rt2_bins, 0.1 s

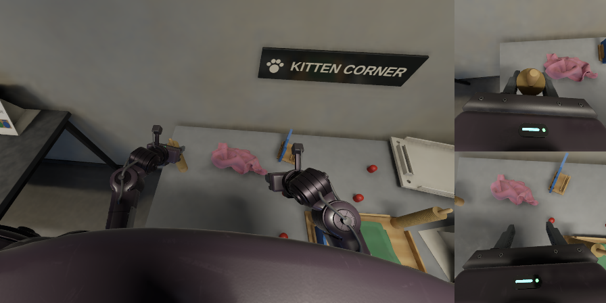R 384 -139 317, 49 8 -87, 17 -99 0, 66. L 505 250 253, 70 -12 -70, -17 -98 0, 43. Base. Camera 122 7 879, 52 5 -85, 10 -100 0

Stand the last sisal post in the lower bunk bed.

0 128 128 128 128 128 128 101 115 131 128 128 128 126 179 128 128 128
